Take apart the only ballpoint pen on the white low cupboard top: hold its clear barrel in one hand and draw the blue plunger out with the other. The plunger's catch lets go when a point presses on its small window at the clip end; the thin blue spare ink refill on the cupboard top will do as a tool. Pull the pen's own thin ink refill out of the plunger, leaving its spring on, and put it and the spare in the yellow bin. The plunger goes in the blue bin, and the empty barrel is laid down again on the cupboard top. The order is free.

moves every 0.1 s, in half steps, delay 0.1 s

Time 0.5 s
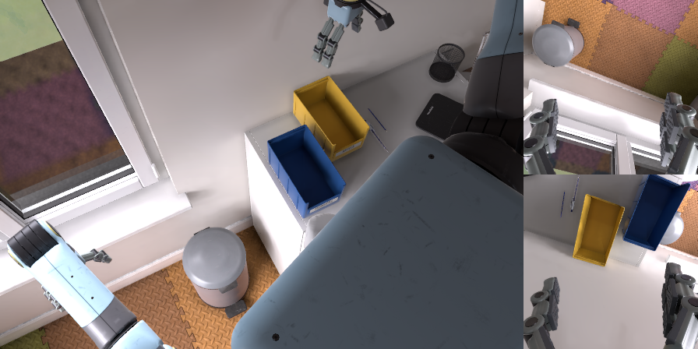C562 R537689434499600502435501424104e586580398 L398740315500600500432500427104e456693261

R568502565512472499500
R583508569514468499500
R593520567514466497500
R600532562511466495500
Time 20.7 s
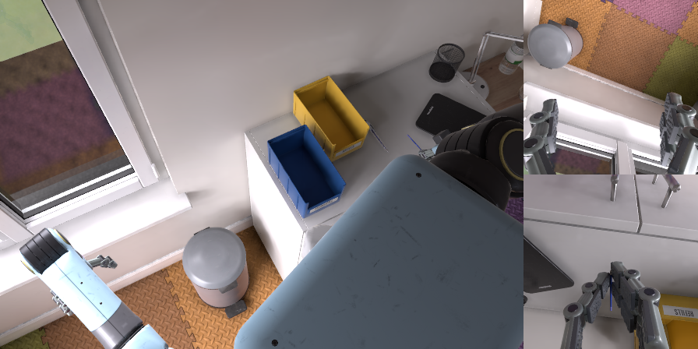C562 R605773413484591539421512440002e640649364 L398750315500600500432500427104e456704261

R486492540525450476500
R484492540524452472500
R484492540524452472500
R484492538524454470500
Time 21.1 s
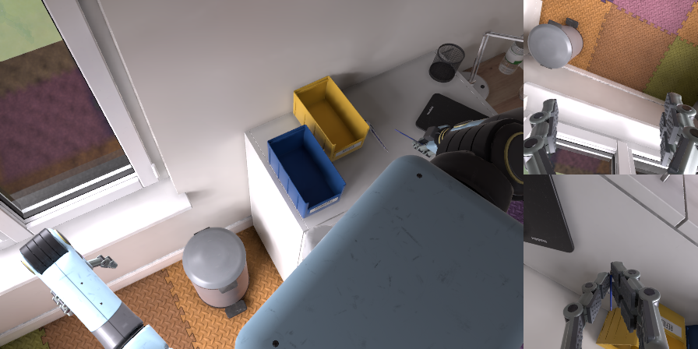C562 R602771422485585550452538421002e640654362 L398750315500600500432500427104e456704261

R484492538524454470500
R482490539524456468500
R482488539523456466500
R482488537525456464500
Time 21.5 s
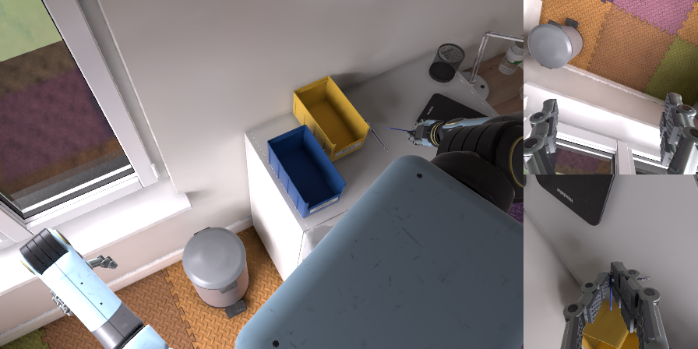C562 R599769430486579559492559420002e639660359 L398750315500600500432500427104e456704261

R481488535525458464500
R481486535524460462500
R481484535524462460500
R479484535523462458500
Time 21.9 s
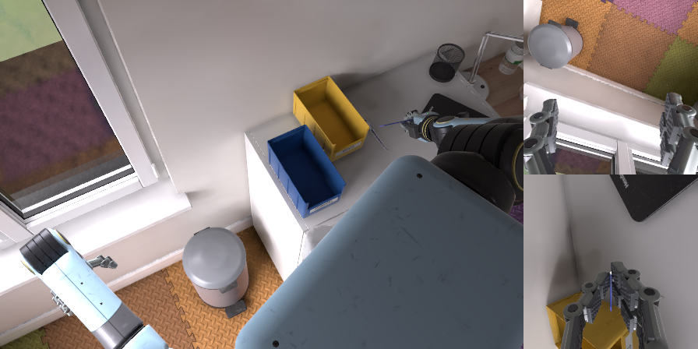C562 R595766438487571569534569436002e637666357 L398750315500600500432500427104e456704261

R479484535521464458500
R479482533521466456500
R478482532523466456500
R476482532522466454500
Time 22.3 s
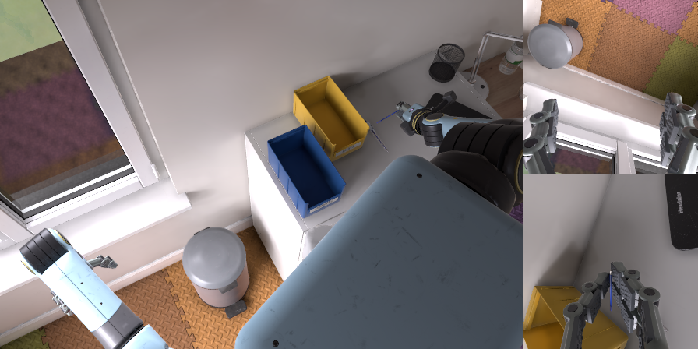C562 R590762446489563577569560461002e634672356 L398750315500600500432500427104e456704261

R476482532520468454500
R476488528519472457500
R479500523518478461500
R482518512513486475500
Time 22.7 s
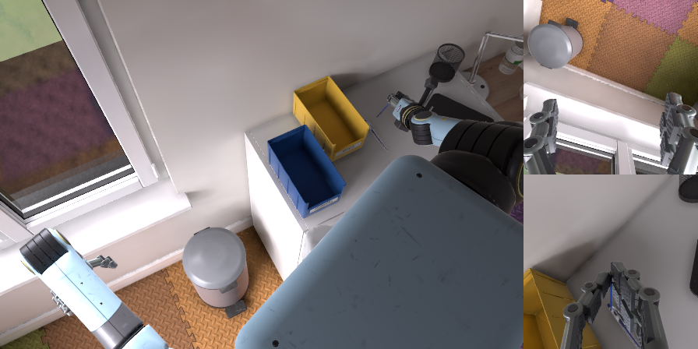C562 R585759453491553584592537487002e630679355 L398750315500600500432500427104e456704261

R486534501506494488500
R490538494
R492532494
R497518497498500500500
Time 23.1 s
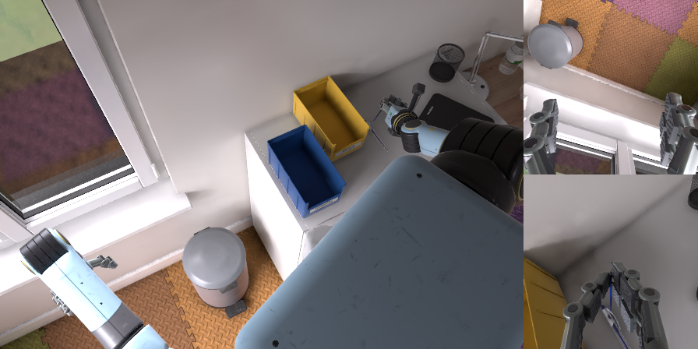C562 R582766453492550586595529492002e622688351 L398750315500600500432500427104e456704261

R500506498
hold
hold
R500502500
R498504498
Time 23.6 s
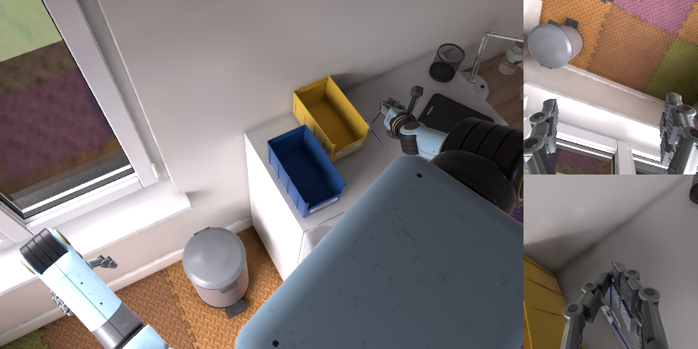C562 R582768453491551586595530492002e621690350 L398750315500600500432500427104e456704261

R496506499
R496508501
R496508501
R498508498
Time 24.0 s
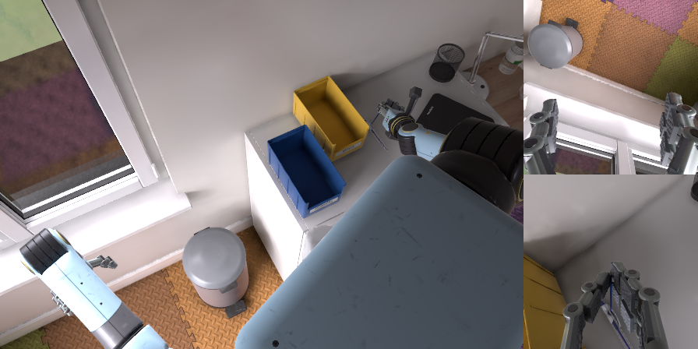C562 R581769453491551586595530492002e619691350 L398750315500600500432500427104e456704261

R497506497
R498504498
hold
R500502500
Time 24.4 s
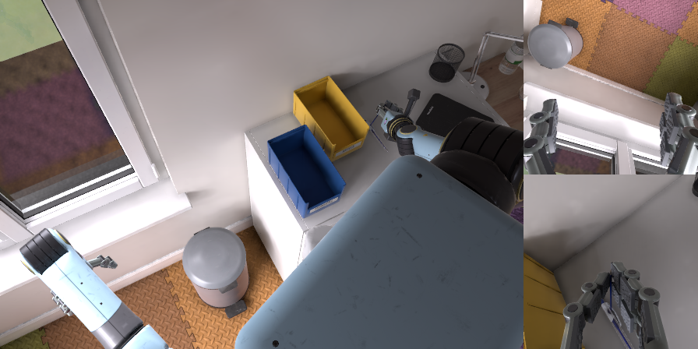C562 R581771453491551586595529492002e618693349 L398750315500600500432500427104e456704261

R500504498
hold
R498504498
R498506498
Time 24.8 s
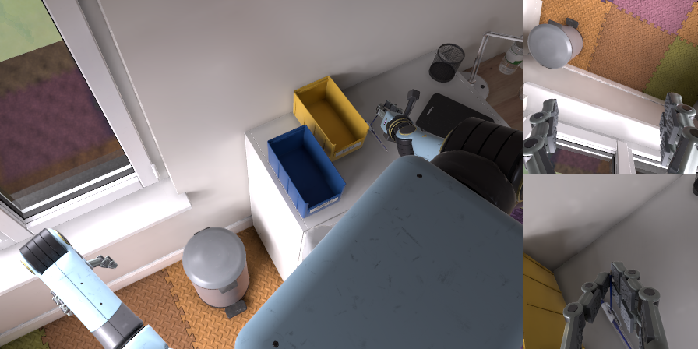C562 R581771453491551586595530492002e617693349 L398750315500600500432500427104e456704261

R500500500
R502500500
hold
hold
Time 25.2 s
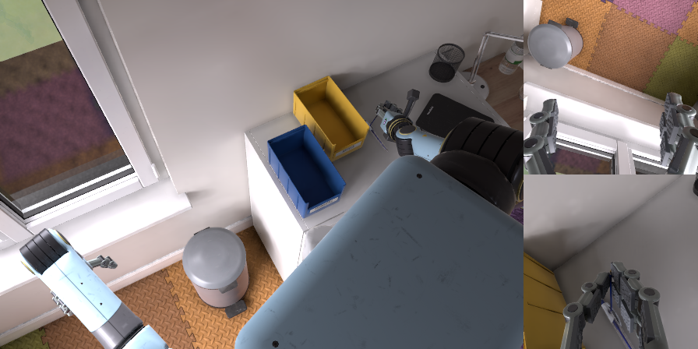C562 R581771453491551586595530492002e618693349 L398750315500600500432500427104e456704261

hold
R500500500
hold
R500502498
hold
R498504498
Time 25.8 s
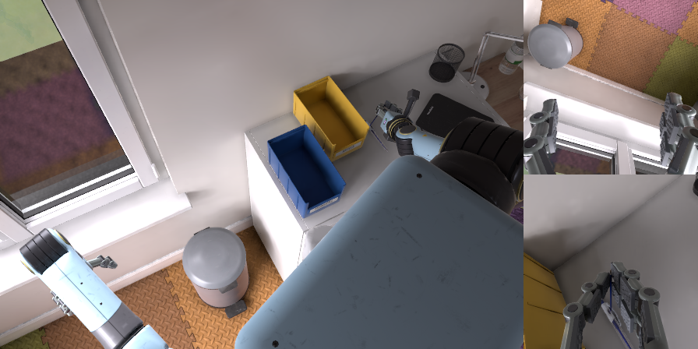C562 R581771453491551586595530492002e618693349 L398750315500600500432500427104e456704261

hold
R500506500497500505500
R504508501496500509500
R509510502493500514500
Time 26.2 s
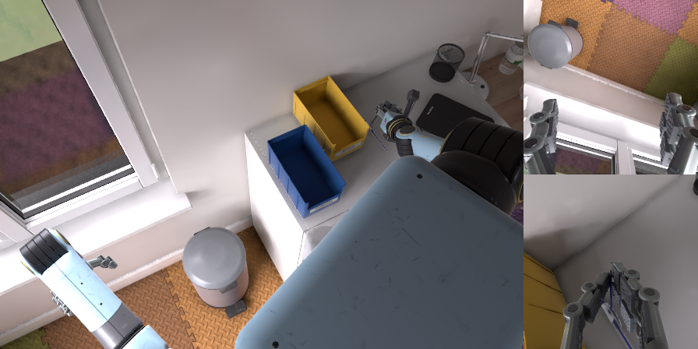C562 R581771453491551586595531492002e617693349 L398750315500600500432500427104e456704261

R512510506488500519500
R514512507487500523500
R516514507487500525500
R513512505489500523500
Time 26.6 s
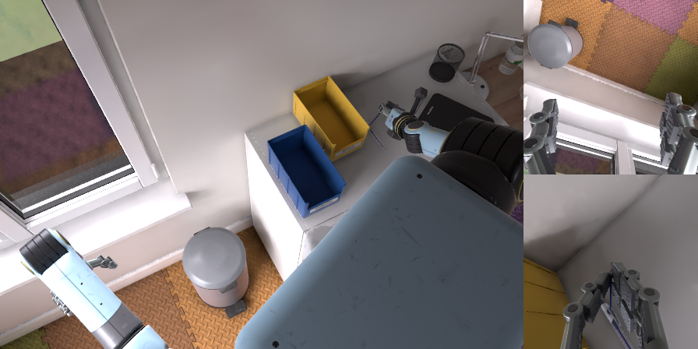C562 R583773454484555582590543489002e619690352 L398750315500600500432500427104e456704261

R510510506490500519500
hold
hold
hold
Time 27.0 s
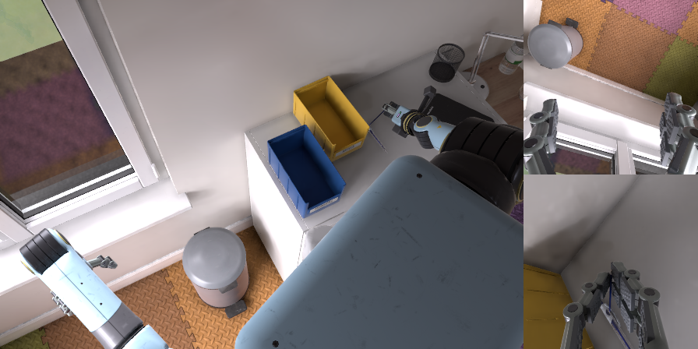C562 R585775455476558578583553486002e620689354 L398750315500600500432500427104e456704261

hold
hold
R502502500
hold
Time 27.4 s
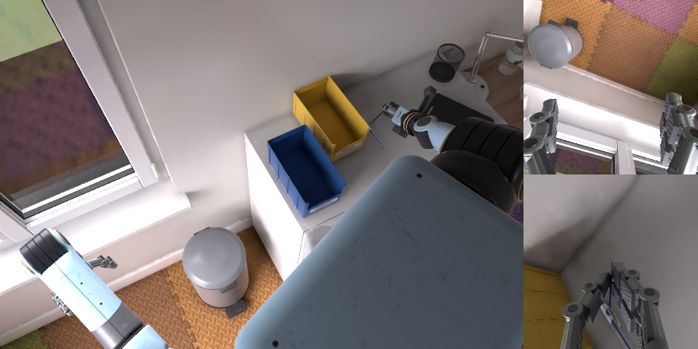C562 R585775455476558578583553486002e620689354 L398750315500600500432500427104e456704261

hold
R504496501
R509490502
R509486504
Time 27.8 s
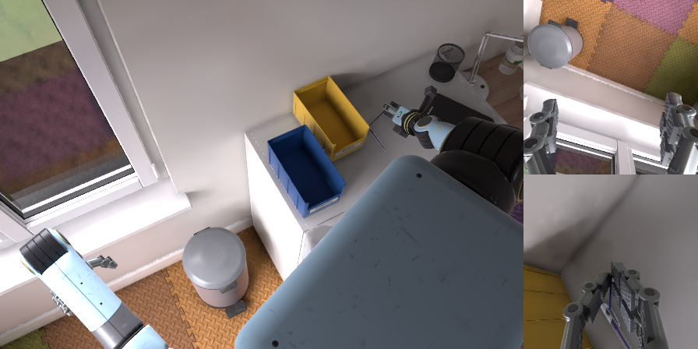C562 R586774455476558578584553486002e620689354 L398750315500600500432500427104e456704261

R509482504
R509476504
R505476503
R503484503
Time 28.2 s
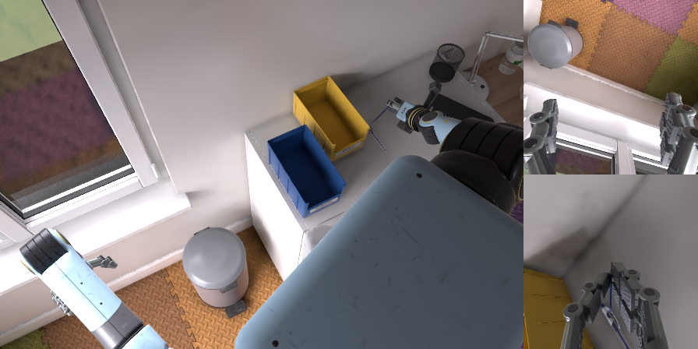C562 R588770456476558578584553486002e623685355 L398750315500600500432500427104e456704261

hold
hold
hold
hold
R500484500
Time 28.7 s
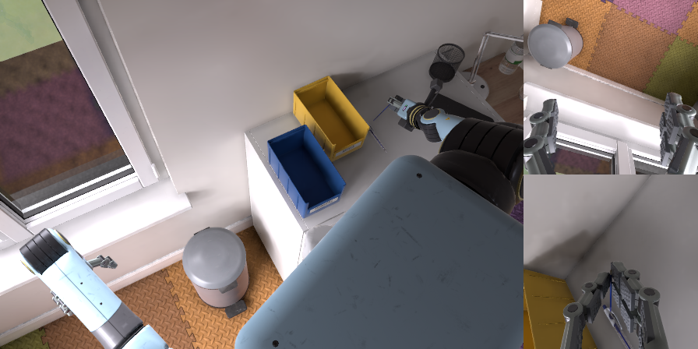C562 R588769457476558578584553486002e625683356 L398750315500600500432500427104e456704261

R500468502500502502500
R499450513502510508500
R496442528504522516500
R494448538504536526500
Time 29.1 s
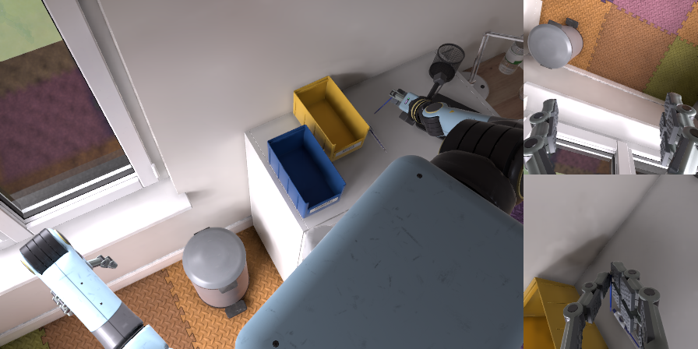C562 R588761458478557580580557482002e628678358 L398750315500600500432500427104e456704261

R496462544503548532500
R497472542502552534500
R500478535500552535500
R502484526497550533500
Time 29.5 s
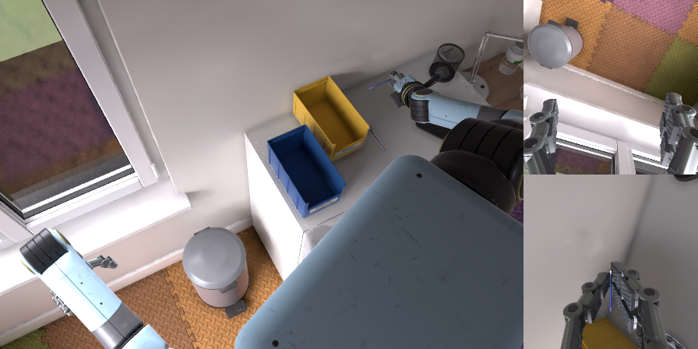C562 R587753467494552585554573458002e626678362 L398750315500600500432500427104e456704261

R500492516495550534500
R496496509491550535500
R491498506489550535500
R484498500487550534500
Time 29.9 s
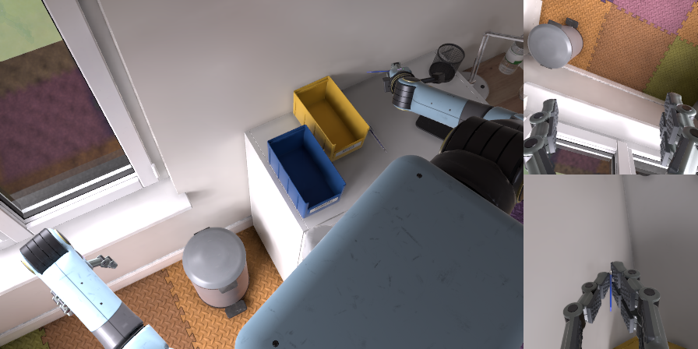C562 R587751471511558581514580441002e620682364 L398750315500600500432500427104e456704261

R476498495487548534500
R466496493486546536500
R457494489482546537500
R445490484480544537500
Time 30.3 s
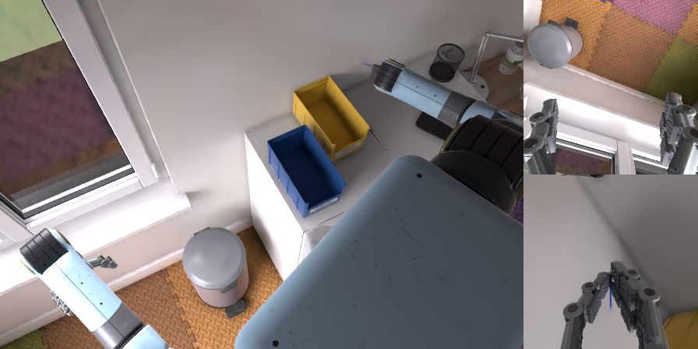C562 R581751470521571568470571436002e613685368 L398750315500600500432500427104e456704261

R436488478477542536500
R431490466471540535500
R426494455467538534500
R425502441462536531500
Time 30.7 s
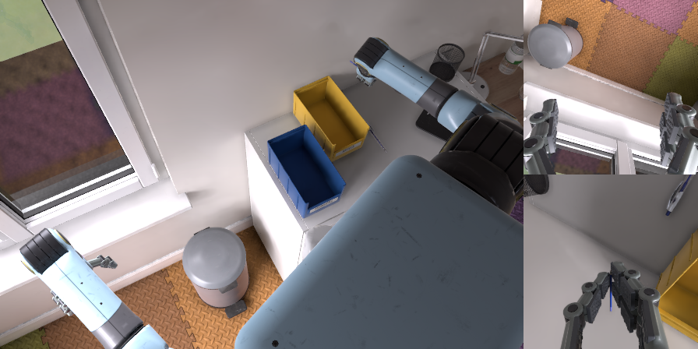C562 R567749464518587546435545439002e604687373 L398750315500600500432500427104e456704261

R425506431457534528500
R430506426457528526500
R436504426458522522500
R454504443469516515500
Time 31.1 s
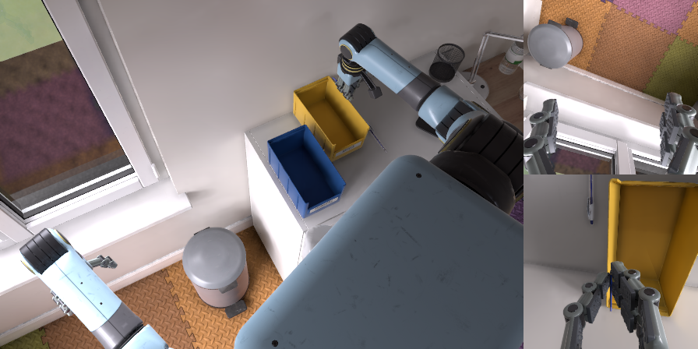C562 R551750449506599514415512448002e596689376 L398750315500600500432500427104e456704261

R471504461479510509500
R488502482489504505500
R497500495
hold
